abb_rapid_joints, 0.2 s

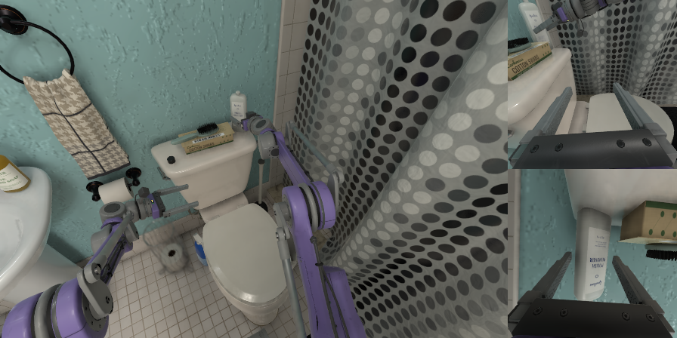R joints 18 51 97 63 17 -64, 822 -402 882, 95 -5 -31, 5 100 0, 80. L joints -2 48 119 76 81 81, 581 -72 795, 9 -96 -26, -100 -9 0, 80. Torso joints 190. Camera 33 -38 1467, 60 -32 -73, -47 -88 0
T_ROB_R: MoveAbsJ [18.2,51.4,96.7,63.5,17.0,-63.9], vmax, fine, tool0;
T_ROB_R: g_MoveTo 80.0;
T_ROB_L: MoveAbsJ [-1.8,48.2,119.4,75.8,80.6,81.2], vmax, fine, tool0;
T_ROB_L: g_MoveTo 80.0;
Set_torso [190.3];

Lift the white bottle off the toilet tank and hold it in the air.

T_ROB_R: MoveAbsJ [17.6,58.2,91.3,62.7,16.3,-63.1], vmax, fine, tool0;
